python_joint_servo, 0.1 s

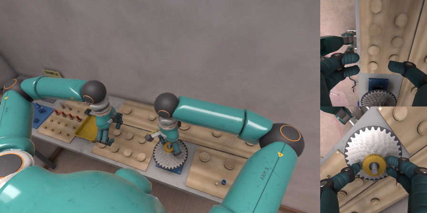R joints 86 44 -62 121 90 -96 43, 338 -50 123, 1 3 -100, 63 78 3, 46, tips 0 -32 145, 12 31 147, -12 31 147. L joints 80 66 -57 135 -83 96 86, 309 172 140, -1 2 -100, 100 -1 -1, 45, tips 0 32 130, 12 -30 131, -12 -31 131. Torso joints 482. Base. Camera 13 -206 749, 59 31 -74, 36 -93 -10
right.servo_j([1.494, 0.760, -1.089, 2.118, 1.562, -1.668, 0.757])
right.gripper.move(0.046)
right.move_thumb(0.000, -0.032, 0.145)
right.move_index(0.012, 0.031, 0.147)
right.move_middle(-0.012, 0.031, 0.147)
left.servo_j([1.401, 1.151, -0.992, 2.350, -1.445, 1.679, 1.500])
left.gripper.move(0.045)
left.move_thumb(0.000, 0.032, 0.130)
left.move_index(0.012, -0.030, 0.131)
left.move_middle(-0.012, -0.031, 0.131)
torso.move(0.482)
base.move(0.000, 0.000, 0.000)

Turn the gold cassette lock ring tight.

right.servo_j([1.491, 0.760, -1.085, 2.110, 1.568, -1.669, 0.269])
right.move_thumb(0.000, -0.031, 0.145)
left.gripper.move(0.046)
left.move_thumb(0.000, 0.033, 0.130)
left.move_index(0.012, -0.031, 0.131)
